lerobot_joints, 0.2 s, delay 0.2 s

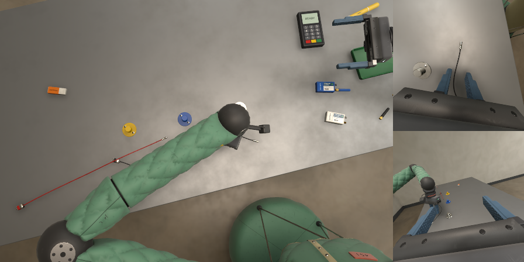R joints 73 43 -56 109 -53 41 -40, 741 -3 1106, 4 99 -13, 100 -3 4, 110. L joints -48 116 52 132 -68 73 -56, 544 269 894, -8 -16 -98, -91 42 0, 32. Torso joints 482. Camera 425 409 1951, 13 -1 -99, -9 -100 0
{"right_j1.pos": 73.4, "right_j2.pos": 43.2, "right_j3.pos": -56.1, "right_j4.pos": 109.2, "right_j5.pos": -52.9, "right_j6.pos": 41.5, "right_j7.pos": -40.4, "right_grip.pos": 100, "left_j1.pos": -48.2, "left_j2.pos": 116.1, "left_j3.pos": 51.9, "left_j4.pos": 132.3, "left_j5.pos": -68.5, "left_j6.pos": 73.0, "left_j7.pos": -56.0, "left_grip.pos": 29, "t1.pos": 481.5}

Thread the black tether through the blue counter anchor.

{"right_j1.pos": 73.4, "right_j2.pos": 43.2, "right_j3.pos": -56.1, "right_j4.pos": 109.3, "right_j5.pos": -53.0, "right_j6.pos": 41.4, "right_j7.pos": -40.4, "right_grip.pos": 100, "left_j1.pos": -47.0, "left_j2.pos": 119.1, "left_j3.pos": 47.2, "left_j4.pos": 132.5, "left_j5.pos": -69.5, "left_j6.pos": 68.6, "left_j7.pos": -55.8, "left_grip.pos": 29, "t1.pos": 482.3}
